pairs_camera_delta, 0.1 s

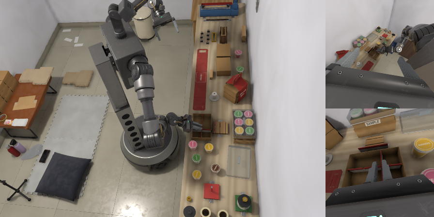R 247 123 1811, 89 27 37, -2 83 -56, 14. L 34 -442 1630, 38 92 -9, -92 38 2, 110. Camera 2461, -13 -57 -81

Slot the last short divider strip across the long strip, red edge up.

R: position x=+14 y=-2 z=-5 rotation rx=-1.5 ry=-5.7 rz=-7.8 grip=+3 | L: position x=+1 y=+1 z=+0 rotation rx=+0.0 ry=-0.1 rz=+0.1
